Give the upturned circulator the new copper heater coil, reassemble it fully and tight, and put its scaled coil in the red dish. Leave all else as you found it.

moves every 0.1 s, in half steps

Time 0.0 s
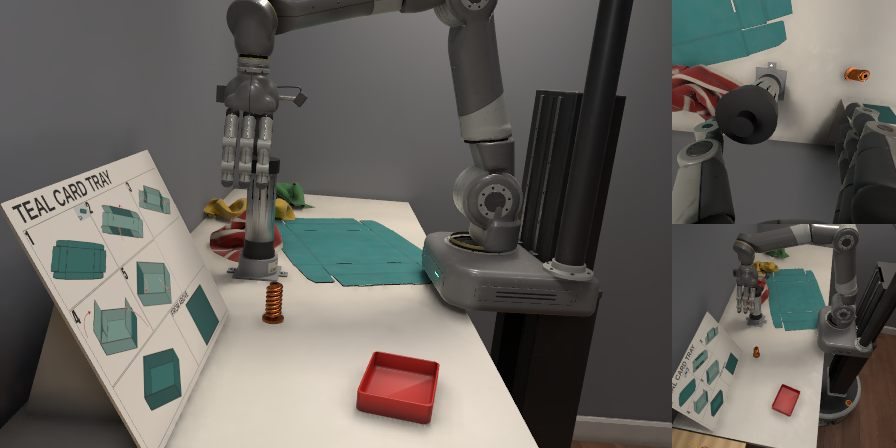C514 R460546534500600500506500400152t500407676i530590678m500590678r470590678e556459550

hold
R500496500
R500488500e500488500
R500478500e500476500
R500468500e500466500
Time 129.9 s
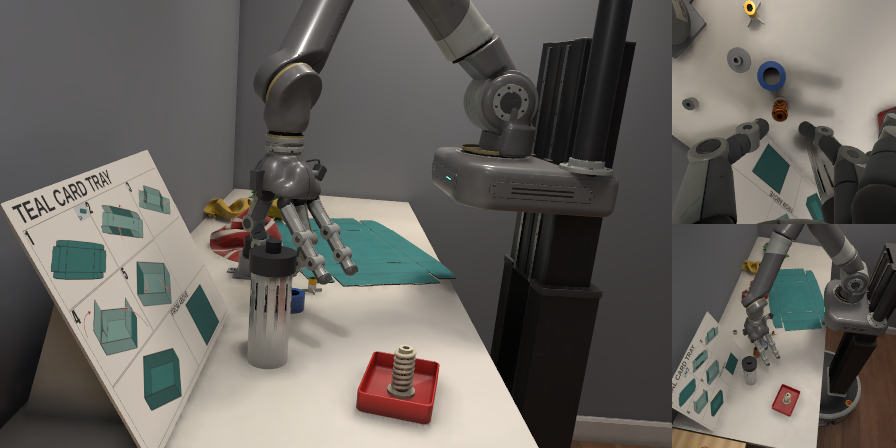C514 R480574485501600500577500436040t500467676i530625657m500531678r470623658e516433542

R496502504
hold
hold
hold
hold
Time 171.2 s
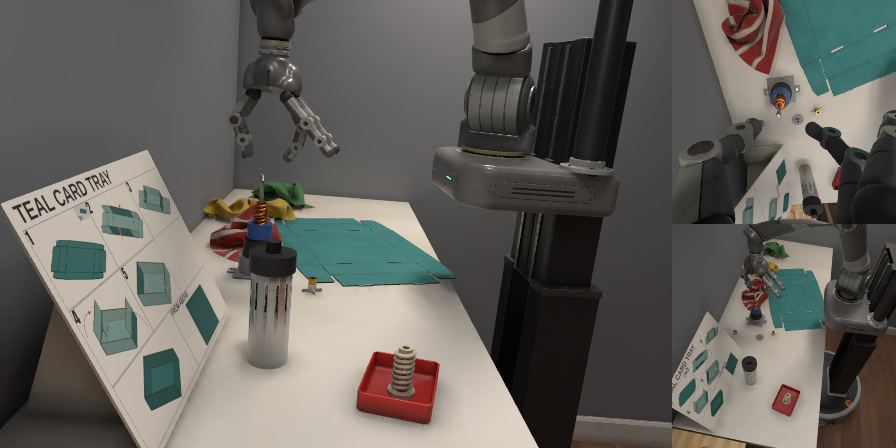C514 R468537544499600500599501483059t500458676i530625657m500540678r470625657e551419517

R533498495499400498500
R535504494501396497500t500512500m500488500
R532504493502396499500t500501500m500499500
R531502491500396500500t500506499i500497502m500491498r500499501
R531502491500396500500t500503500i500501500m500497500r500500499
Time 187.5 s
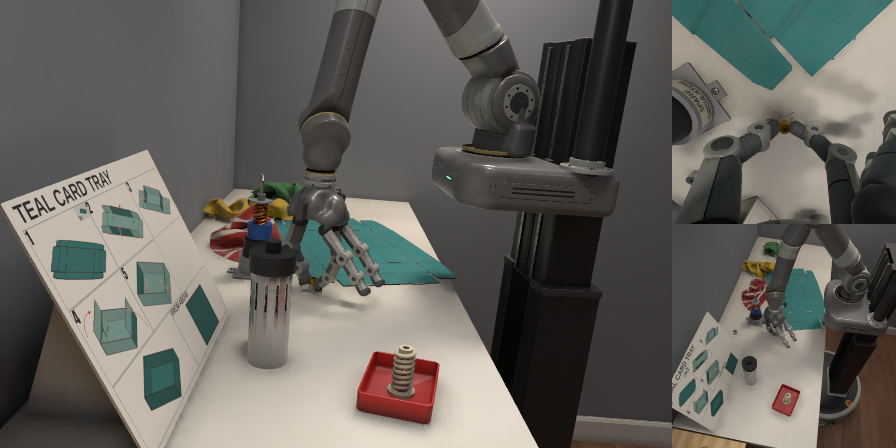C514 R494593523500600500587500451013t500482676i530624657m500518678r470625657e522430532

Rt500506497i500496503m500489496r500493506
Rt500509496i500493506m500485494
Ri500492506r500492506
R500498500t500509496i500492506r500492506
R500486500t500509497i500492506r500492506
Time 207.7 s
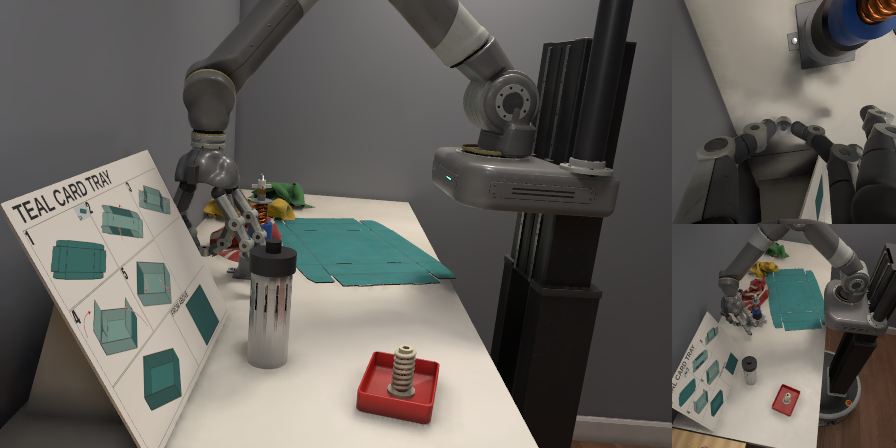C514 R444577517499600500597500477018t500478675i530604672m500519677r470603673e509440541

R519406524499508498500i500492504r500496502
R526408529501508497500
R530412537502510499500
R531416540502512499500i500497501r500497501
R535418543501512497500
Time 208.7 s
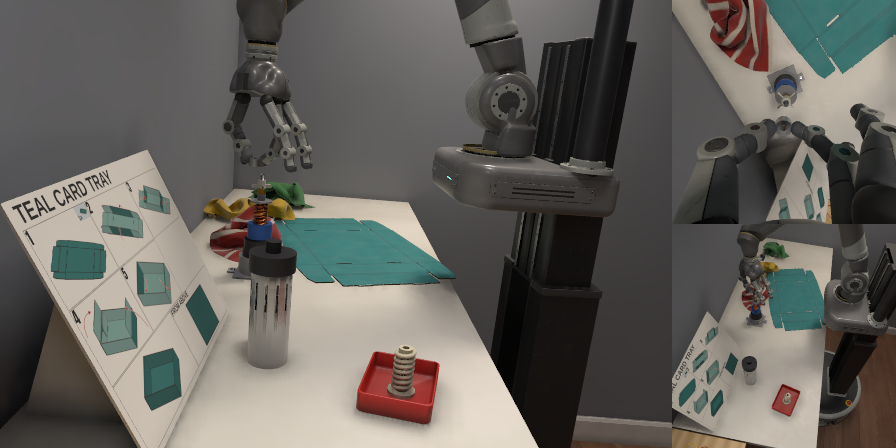C514 R464539541500600500589500455018t500478675i530595676m500519677r470595676e544415551

R525514532502510499500
R511514517
R504508507500502500500
R501502502
hold
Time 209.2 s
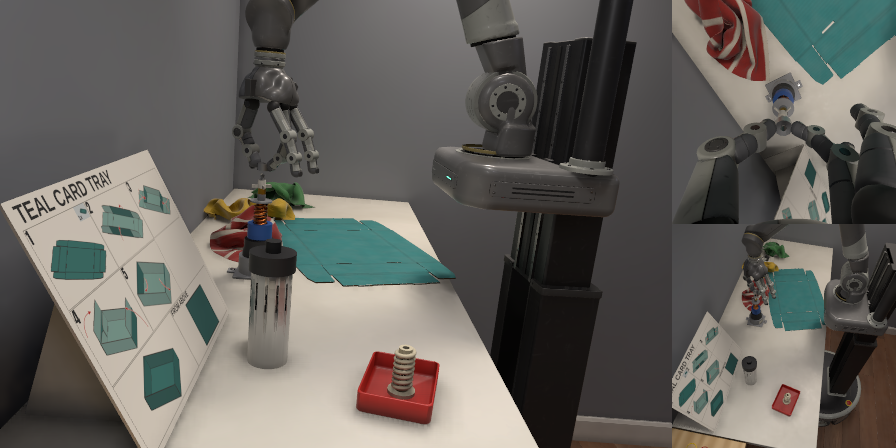C514 R466542544500600500588500452018t500478675i530595676m500519677r470595676e546414552

hold
hold
R498502501
R498504501
R498508501
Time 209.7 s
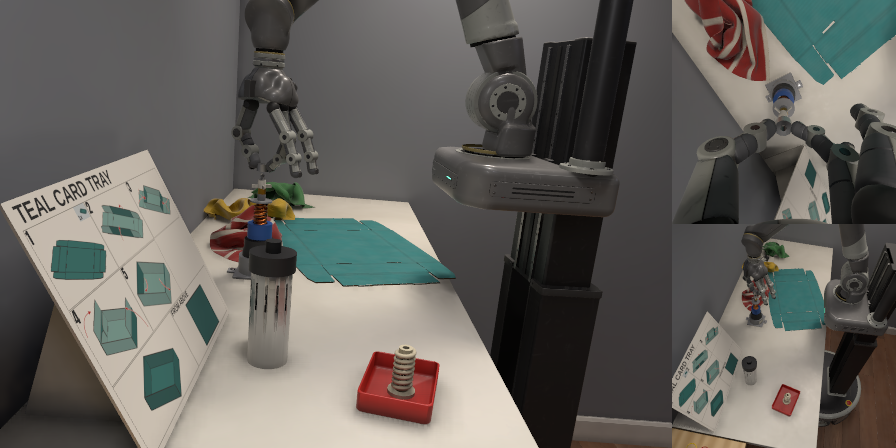C514 R466542544500600500588500452018t500478675i530595676m500519677r470595676e545414552

R500510500
R500510500
R500508500
R500510500
R500510500
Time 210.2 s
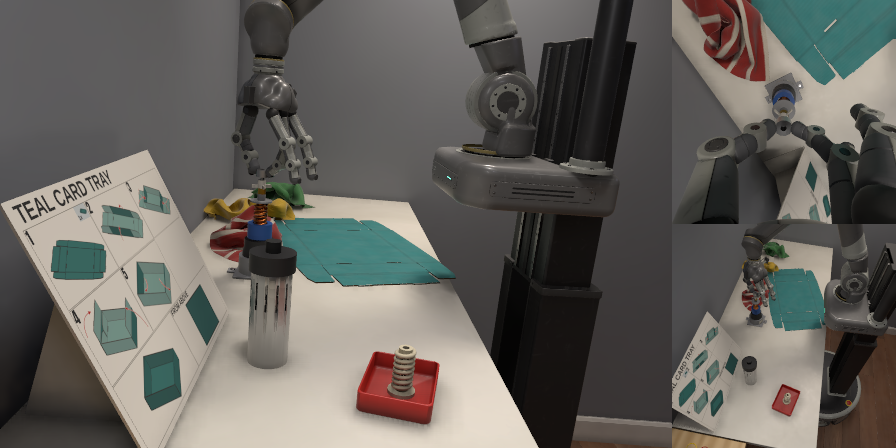C514 R466545544500600500588500452018t500478675i530595676m500519677r470595676e543415552

R500510500
R500508500
R500500500
hold
hold
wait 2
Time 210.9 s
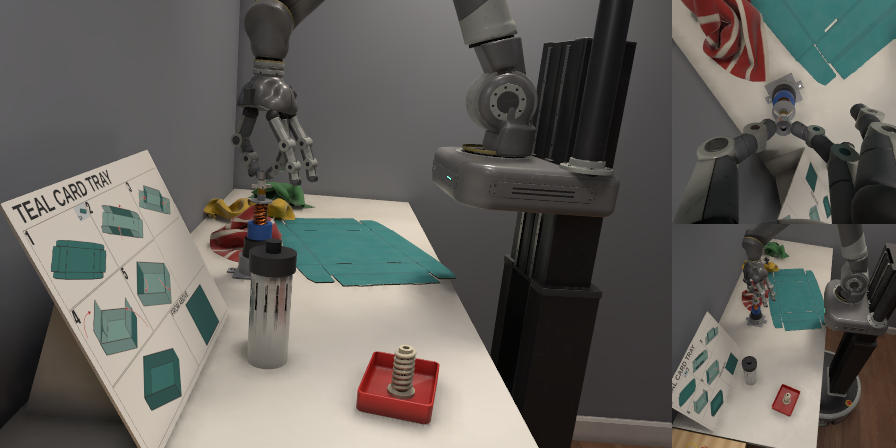C514 R466546544500600500588500452018t500478675i530595676m500519677r470595676e543415552

hold
R500500500500544500500
R499500498500586500500
R499500498500598500500
R500500500500600500500
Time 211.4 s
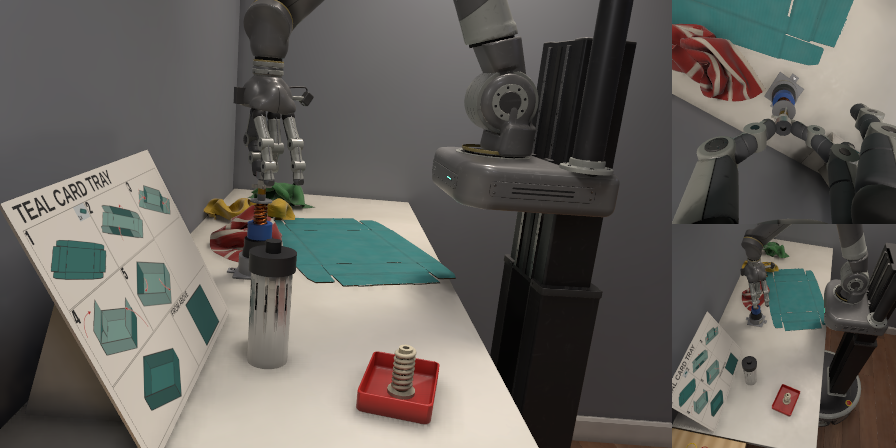C514 R465546544500600500543500410018t500477675i530595676m500519677r470595676e543415550

R499500498500600500500
R499500498500600500500
R500500500500600500500
R500502500500600500500
R499502498500600500500
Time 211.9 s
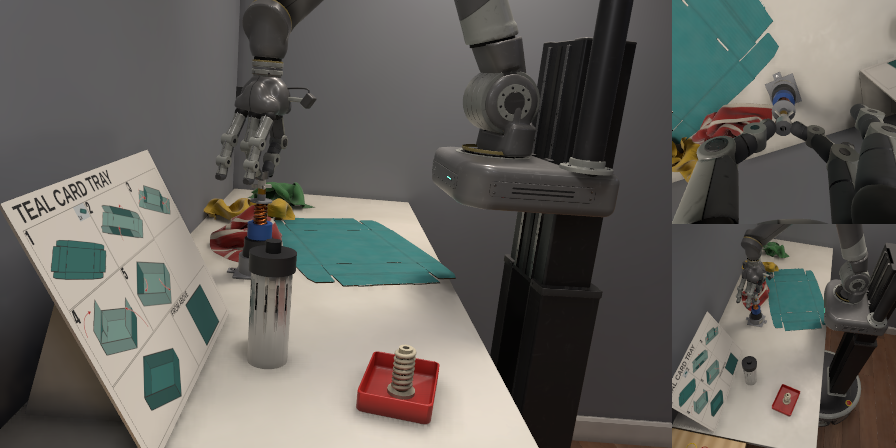C514 R465546544500600500449500414018t500477675i530595676m500518677r470595676e543416547

R499500498500600500500
R499500498500600500500
R499502498500600500500
R501502497500600500500
R501500497500598500500e503502479
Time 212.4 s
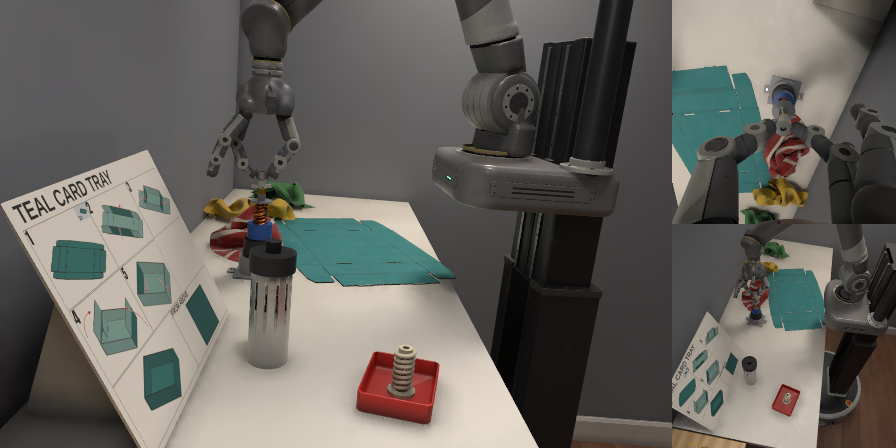C514 R465546544501600500400501494018t500477675i530595676m500519677r470595676e543416543

R499502498500598500500
R499502498501600502500
R499500498501602502500
R499500498500602500500
R499502498500604500500
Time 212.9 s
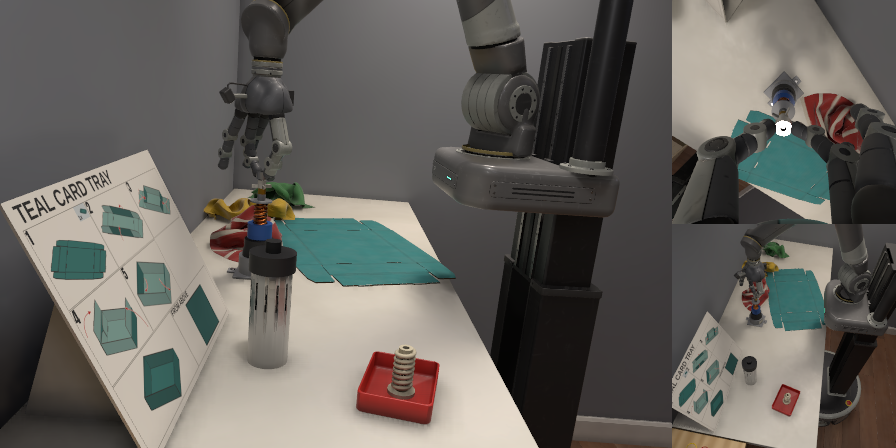C514 R465546545501600500440500580018t500477675i530595676m500519677r470595676e543417537

R499502498501604502500
R499500498501604502500
R499502498500604500500
R499502498500604500500e499508467
R499502498500604500500
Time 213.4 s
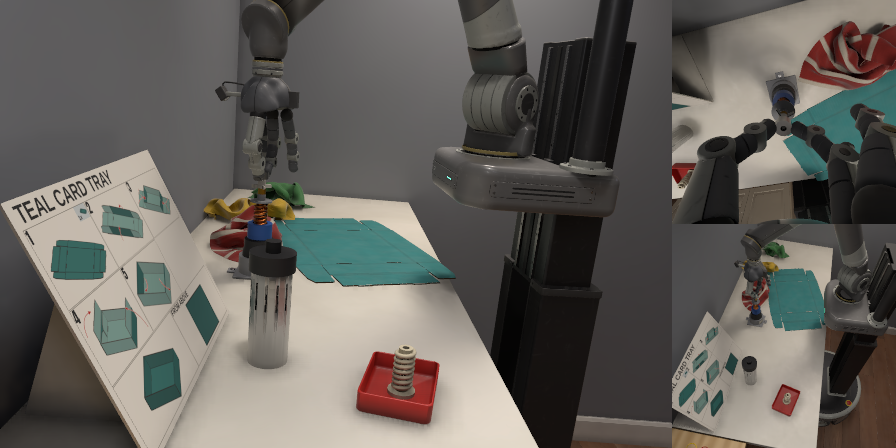C514 R466546544501600500527500596018t500478675i530595676m500519677r470595676e543418530

R499502498501606502500
R499502498501606502500
R500502500500604500500
R500502500500604500500
R500502500500604500500
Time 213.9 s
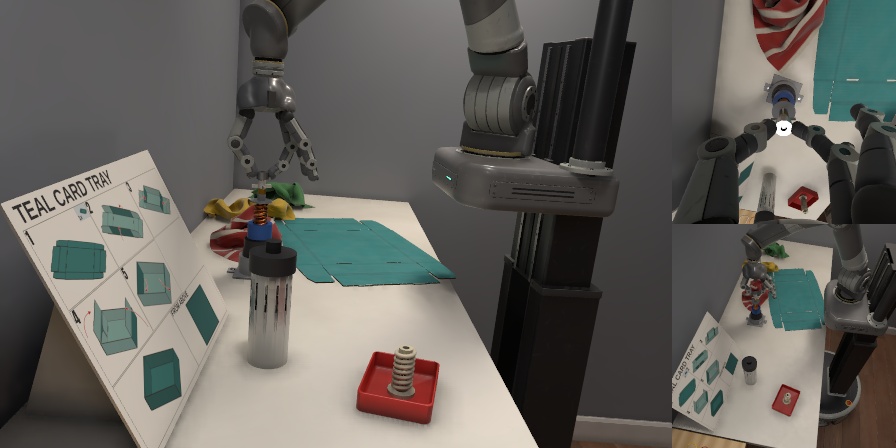C514 R466546544500600500598500517018t500478675i530595676m500519677r470595676e543421520

R500502500500604500500
R500502500500606500500
R499502498502606499500
R499502498502590499500e493542432
R500500500500548500500
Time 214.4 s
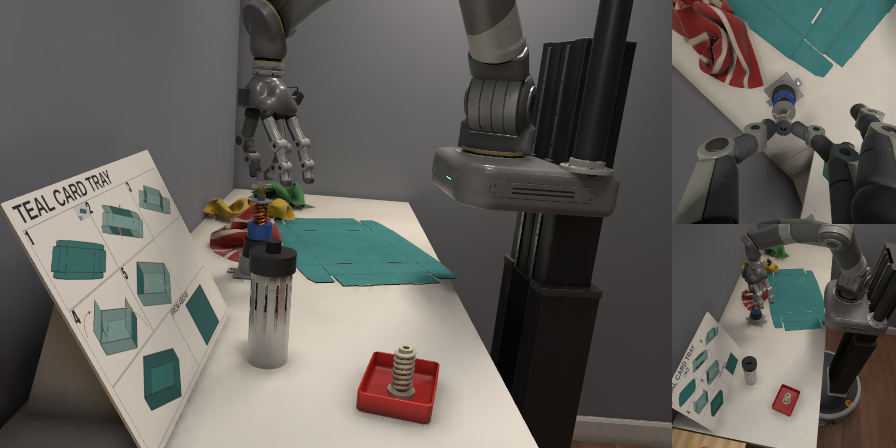C514 R465546544500600500573500432018t500478675i530595676m500519677r470595676e542430504

R500500500500514500500
hold
hold
R500502500t500507498m500490497e499506494
Rt500502499m500498499e498510487
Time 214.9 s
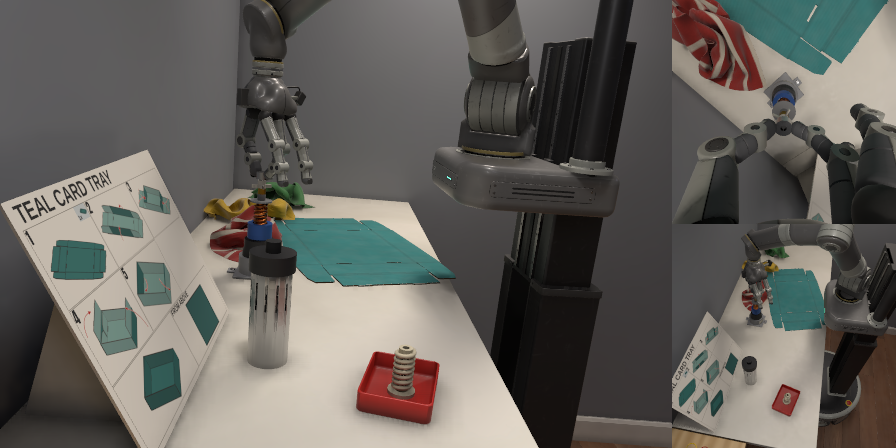C514 R465546544500600500572500430018t500478675i530595676m500519678r470595676e542431502

Rt500499500m500501500e499510485
R500502500500490500500t500497500m500502500e499508489
R502502499500454500500t500496500m500503500
R500502500500416500500t500496500m500504500
R501500502500400500500t500497500
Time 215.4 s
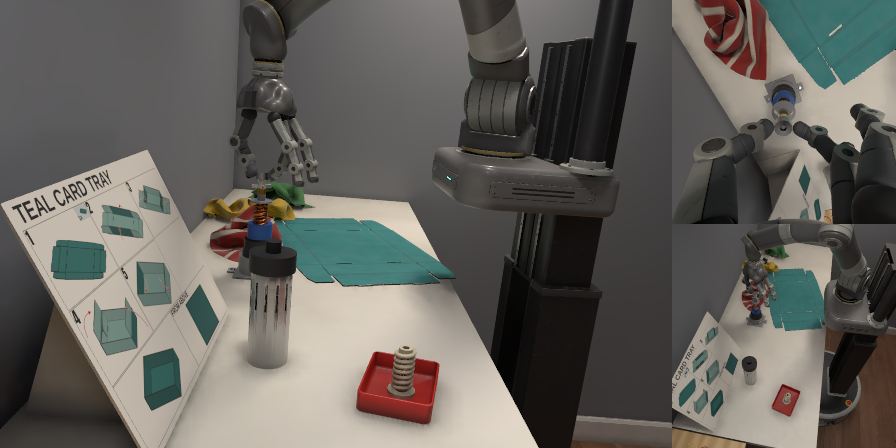C514 R466547544500600500595500468027t500473676i530595676m500523678r470595676e542429505

R501498502500396500500i500504498m500503500r500504498
R500500500500396500500i500515492m500502500r500515492
R498500501500398500500i500517491r500520488
R499500503499398498500i500516490m500501500r500520488
R500500500499398498500i500515490r500516489
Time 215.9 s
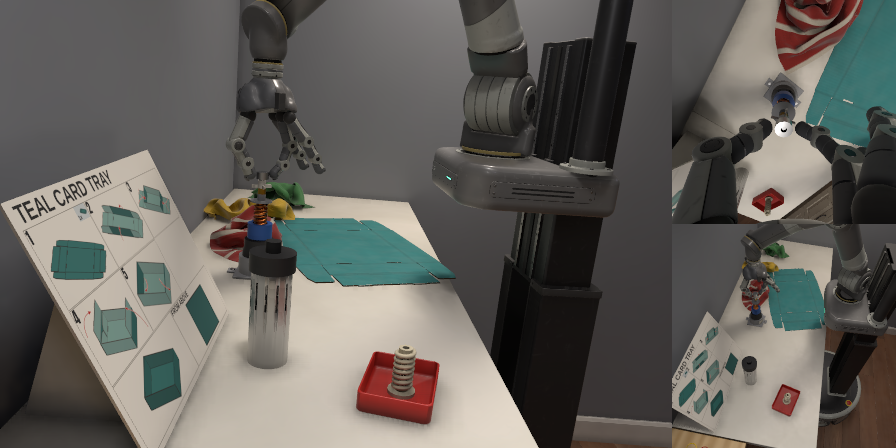C514 R465547544501600500577499564031t500472676i530613666m500526678r470617664e543421520

R500500500498398501500i500512490r500510492
R500500500498398501500t500499500i500509493r500505495
R500500500500398500500r500503497
R498500501500396500500i500505496r500503497
R500500500499398498500i500502498r500503497
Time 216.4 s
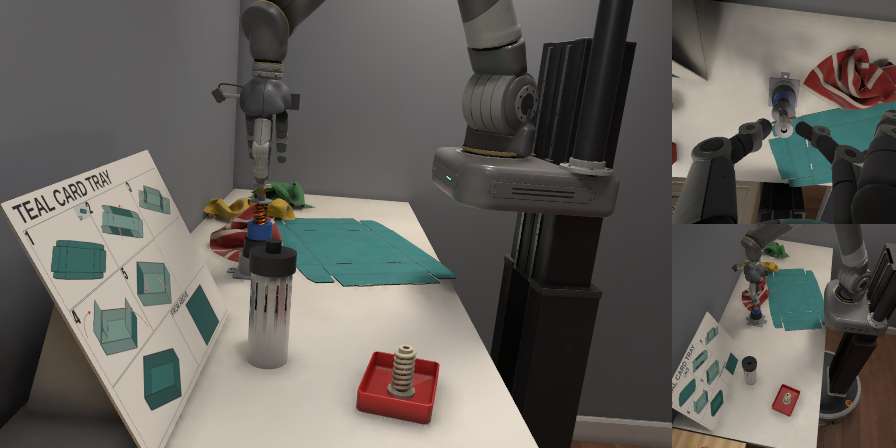C514 R465547544500600500487500599032t500471676i530624658m500526678r470620661e543418531

R500500500500398500500i500501499r500503497
R500500500500398500500i500502498r500503497
R500500500499398498500r500503497
R500500500499398498500r500503497
R500500500500398500500r500503497
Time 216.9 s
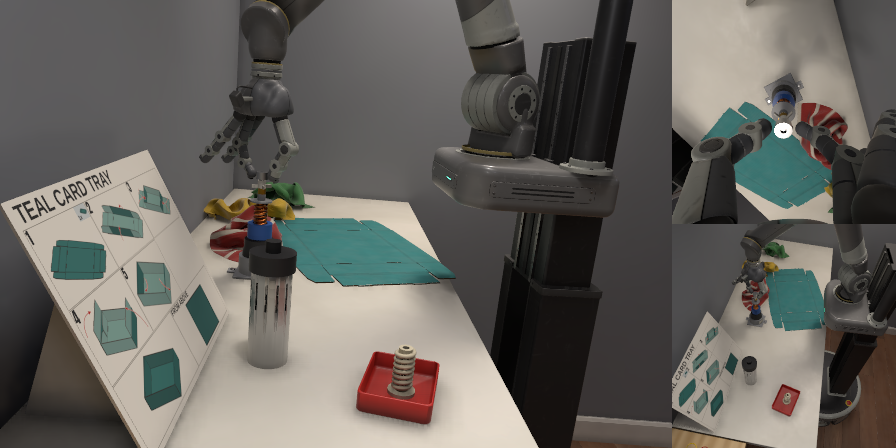C514 R465547544500600500409500542032t500471676i530623659m500526678r470617664e542417538

R500500500500398500500r500504497
R502502499500398500500
R500502500499396498500
R500500500499398498500r500505496
R500500500498398501500r500505496
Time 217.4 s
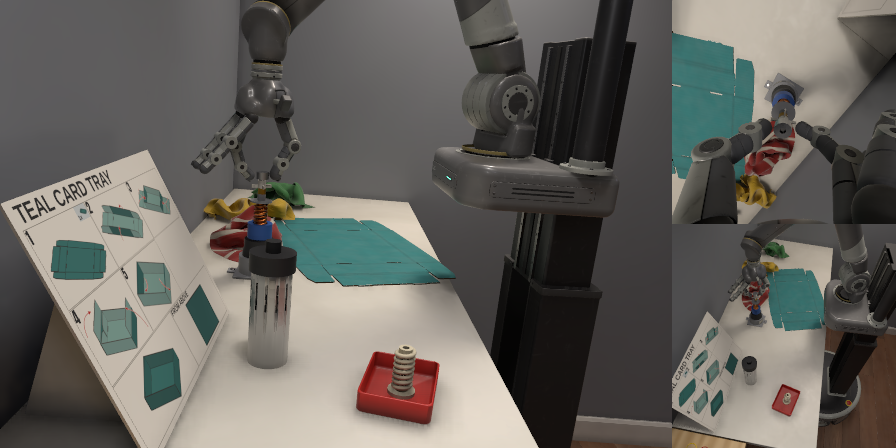C514 R465547544500600500416500446032t500471676i530623659m500526678r470621660e542416543

R500500500500398500500r500504496
R500500500500398500500
R500500500500404500500t500504500i500502498m500496500
R500500500500442500500
Rt500504500m500496500
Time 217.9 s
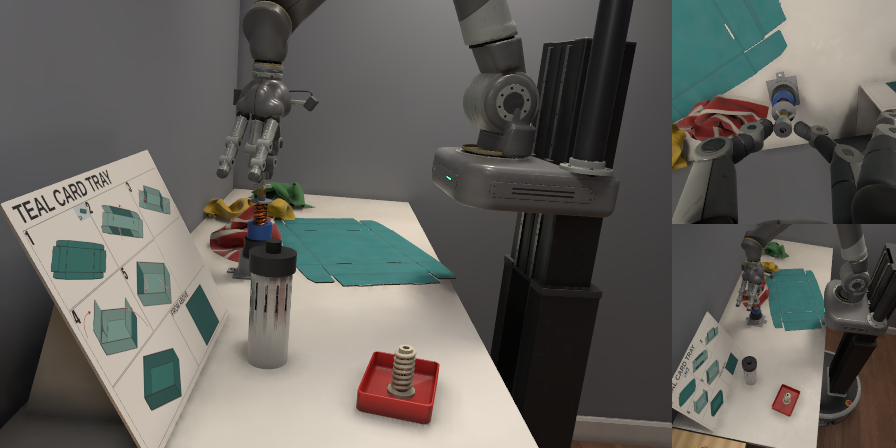C514 R465547544500600500476500403026t500474676i530622659m500523678r470620661e542416547

Rt500504500m500496500
Rt500499500m500496500
Rt500499500m500496500
Rt500501500m500499500
Rt500507498i500501499m500492497r500503498
R501500502500508500500t500513496i500497502m500485494r500499501
R500500500500544500500t500516494i500493505m500480491r500494504e499500485
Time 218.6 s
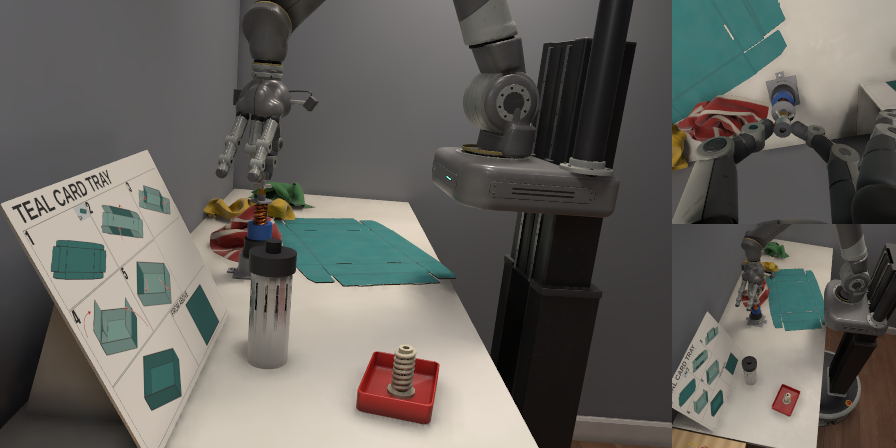C514 R465547544500600500473500404021t500476676i530620661m500519678r470621660e542416547

R500500500500582500500t500514495i500492506r500492506
R500500500500598500500t500514495i500495504m500479491r500492506
R500500500500600500500i500498501m500480492r500492505
R502500499500598500500r500492505
R502500499500598500500i500499500r500492505
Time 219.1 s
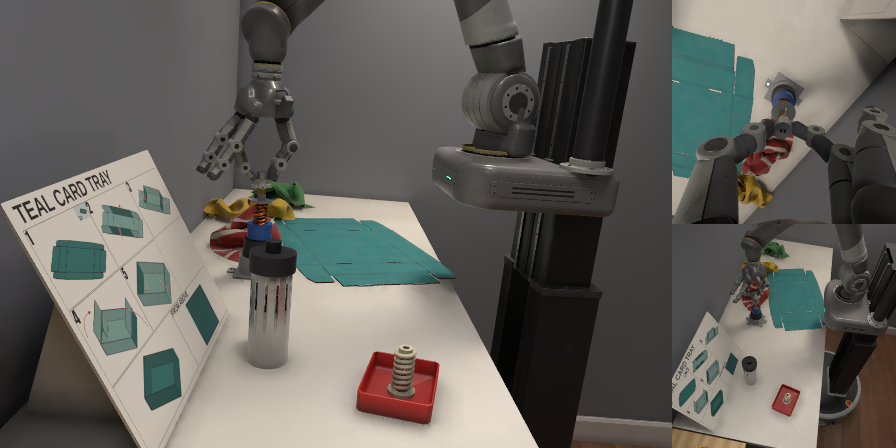C514 R465548544500600500408500460019t500476675i530606671m500519677r470609669e542416542

R502500499500600500500r500492505
R500500500500600500500r500492505
R501500497500598500500
R501500497500598500500
R501500497500600500500
